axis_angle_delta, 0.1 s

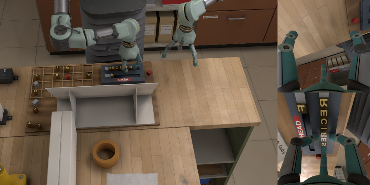R 400 25 897, 0 0 -100, -81 59 0, 32, tips 0 -24 147, 21 12 147, -21 12 147. L 443 261 990, 0 0 -100, 0 -100 0, 142, tips 0 82 147, 71 -41 147, -71 -41 147. Base. Camera 1572 -191 2214, -60 14 -78, 19 98 2

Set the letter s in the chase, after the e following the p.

right position: 0.1 0.3 0.0; gripper: 3.0; thumb: 0.0 0.0 0.0; index: 0.0 0.0 0.0; middle: 0.2 0.0 -0.1
left position: 0.0 0.0 0.0
base: 0.0 0.0 0.0
